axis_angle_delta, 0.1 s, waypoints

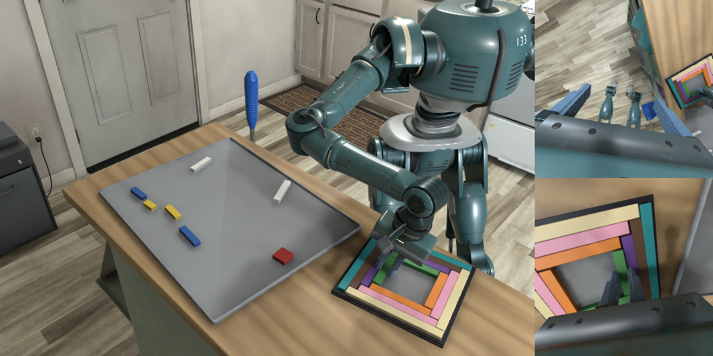R 461 -339 888, -14 -15 -98, -66 -72 21, 16. L 497 79 1182, 0 0 -100, 0 -100 0, 110. Base. Camera 1083 -678 1602, -80 12 -59, 15 99 0

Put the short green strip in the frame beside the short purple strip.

right position: 0.0 0.1 0.1; gripper: 2.6
base: 0.0 0.0 0.0
